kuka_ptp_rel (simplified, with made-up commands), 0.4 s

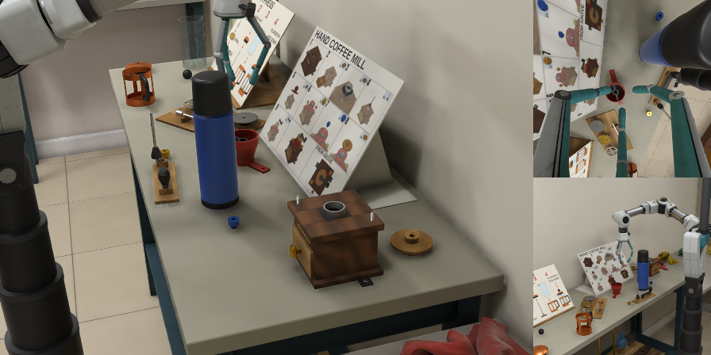R joints 112 26 -111 90 -70 80 87, 514 -30 226, 0 0 -100, -88 47 0, 47, tips 0 -30 199, 26 15 199, -26 15 199. Torso joints 469. Base. Camera -61 -1370 733, 38 80 -46, 89 -45 -4

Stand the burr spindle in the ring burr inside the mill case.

PTP_REL {A1 0.38, A2 -5.53, A3 0.77, A4 9.02, A5 -0.49, A6 -4.30, A7 8.06}
GRIP(46.5)
